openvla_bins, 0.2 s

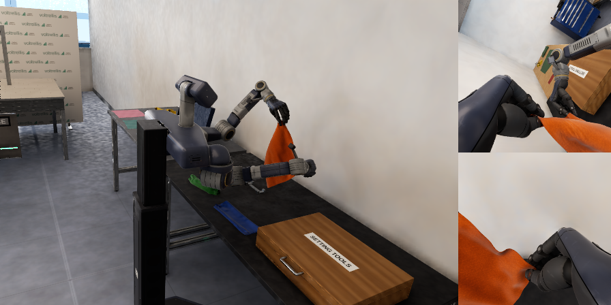R 355 80 1821, -20 29 94, 93 -24 27, 0, tips 15 39 125, 22 50 126, 5 48 125, -13 47 122, -27 49 109. L 264 -148 1863, 38 92 5, -19 3 98, 0, tips 12 -40 125, 21 -48 125, 3 -49 126, -13 -47 122, -28 -49 110. Base. Camera 1799, 8 -93 -35

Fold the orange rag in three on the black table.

138 128 121 113 133 116 0 128 128 128 128 128 128 128 128 128 128 128 128 128 128 128 132 133 139 129 122 127 0 128 128 128 128 128 128 128 128 128 128 128 128 128 128 128 128 128 128
